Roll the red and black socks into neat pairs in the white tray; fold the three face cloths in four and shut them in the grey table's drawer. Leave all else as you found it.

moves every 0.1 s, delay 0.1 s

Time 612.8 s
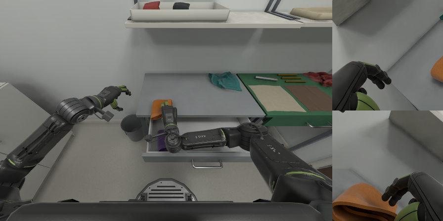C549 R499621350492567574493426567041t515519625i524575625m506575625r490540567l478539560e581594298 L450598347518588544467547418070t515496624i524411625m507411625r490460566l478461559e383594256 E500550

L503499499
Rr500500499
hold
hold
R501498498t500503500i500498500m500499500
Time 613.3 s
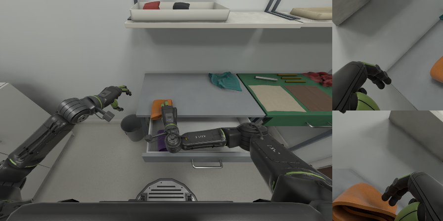C549 R499621350492567574493426567042t515518624i524575625m506575625r490540566l479539559e581594298 L450598347518588544467547418070t515496624i524411625m507411625r490460566l478461559e383594256 E500550

R501498497t500508499i500496499m500497499r500500498l500500498
R501498497t500502500i500499500m500499500r499500500l499500500
R501498498t500506499i500497500m500497500r500500499l500500499
R501497498t500502501i500496501m500496501r500500501l500500501
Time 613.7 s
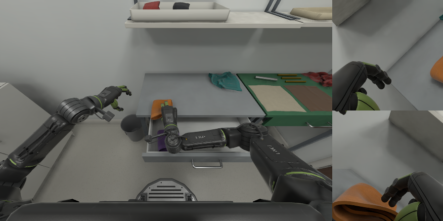C549 R499620349492567574493426567035t515523624i524573625m506573625r490540565l478539559e581594298 L450598347518588544467547418070t515496624i524411625m507411625r490460566l478461559e383594256 E500550

Rt500502500
Rt500502500i500498500m500499500
Rt500509498i500495499m500496499r500501498l500500498
Rt500502499i500497499m500498499r500501500l501500500
R501498499t500505499i500495499m500496499r500500499l501500499
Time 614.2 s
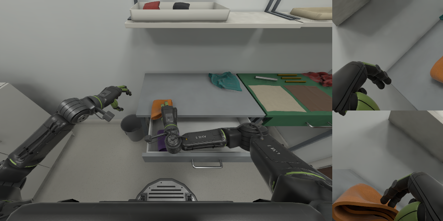C549 R499620349492567574493426567023t515529624i524567625m506568625r490540565l478539558e581594298 L450598347518588544467547418070t515496624i524411625m507411625r490460566l478461559e383594256 E500550

Rt500498501i500500501m500499500r500500502l500500501
Rt500502500i500499500r500499500
Rt501507498i500497499m500497499r500500498l500501498
Rt501513497i499493498m500494498
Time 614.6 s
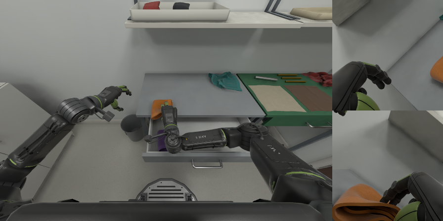C549 R499620349492567574493426567019t515531623i523564625m506566624r490540565l478539559e581594298 L450598347518588544467547418070t515496624i524411625m507411625r490460566l478461559e383594256 E500550

Rr500500497
Rm500496499r500500497l501501498
Rt500506498i500495499m500496499l501501498
R501498499m500495499r500500497l500500498
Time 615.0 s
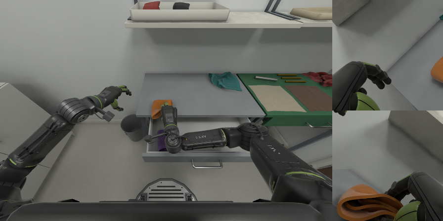C549 R499620349492567574493426567010t516537622i523562625m506563624r490540561l479541555e581594298 L450598347518588544467547418070t515496624i524411625m507411625r490460566l478461559e383594256 E500550

Rt500506498r500500497l500500498
Rt500507498i499495499m500495499l500500498
Rr500501497l500501498
Ri499495499l500501498
Rt501508497i499494498m500495498
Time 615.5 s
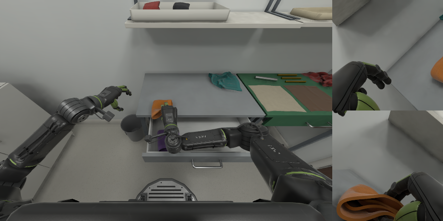C549 R499620349492567574493426567009t516536622i523560625m506561624r490541557l478542552e581594298 L450598347518588544467547418070t515496624i524411625m507411625r490460566l478461559e383594256 E500550

R501498500r499501499
Rl500500499
Rt500509498r499501499
Rr500502499
hold
Rm499495498
Rm499494498
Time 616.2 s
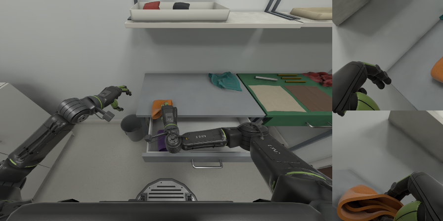C549 R499619349492567574493426567009t516537623i524560625m506561625r490543556l478542551e582594298 L450598347518588544467547418070t515496624i524411625m507411625r490460566l478461559e383594256 E500550

hold
Rt501509497i500494498
hold
R501498499501500500500
R502492498504500500500e500497502
R502486497506500501500e500495503
R501483496505500501500
R502483496503500500500
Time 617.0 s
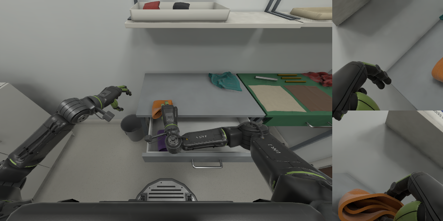C549 R500616349491563577494422563009t516537623i524560625m506561625r490543556l478542551e582593299 L450598347518588544467547418070t515496624i524411625m507411625r490460566l478461559e383594256 E500550

R504483495
R505484493
R507485491
R509486491
